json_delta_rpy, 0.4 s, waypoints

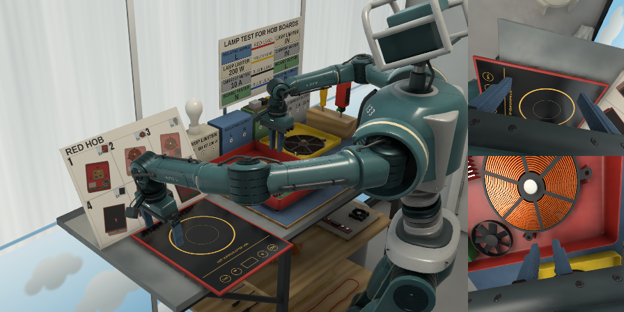R 487 -286 96, 0 0 -100, 94 -34 0, 22. L 558 339 122, -6 -17 -98, 94 -35 0, 110. Base. Camera -119 1390 986, 37 -81 -46, -91 -41 0

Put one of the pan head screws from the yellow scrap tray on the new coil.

{"right": {"position": {"x": -33.6, "y": -105.1, "z": -13.9}, "rotation": {"roll": -0.1, "pitch": 0.3, "yaw": 0.0}}, "left": {"position": {"x": 0.0, "y": 0.1, "z": 0.0}}, "base": {"forward": 0.1, "left": 0.0, "turn_left": 0.0}}
